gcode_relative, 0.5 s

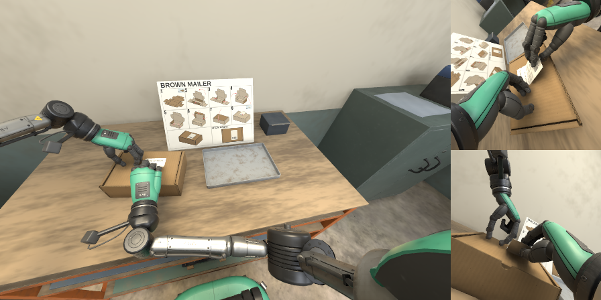R 492 158 110, 84 9 -53, 54 -7 84, 0, tips 15 40 125, 24 53 126, 6 53 126, -10 40 66, -21 39 59. L 557 229 91, 0 3 -100, -5 100 3, 25, tips 15 -27 125, 24 -66 125, 6 -67 125, -10 -40 66, -22 -39 59. Base. Head -12 37. Camera 144 -18 508, 69 -17 -70, -21 -98 3

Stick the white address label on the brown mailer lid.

T1 M100 (thumb) 4.0 21.7 -12.5
T1 M100 (index) -3.1 -11.9 -6.1
T1 M100 (middle) -0.2 -10.5 -5.8
T1 M100 (ring) 0.1 -0.3 -4.8
T1 M100 (little) -0.4 0.1 -3.3
T2 G91 G1 X0.2 Y1.0 Z-0.4 A0.0 B0.0 C0.0 S25.3
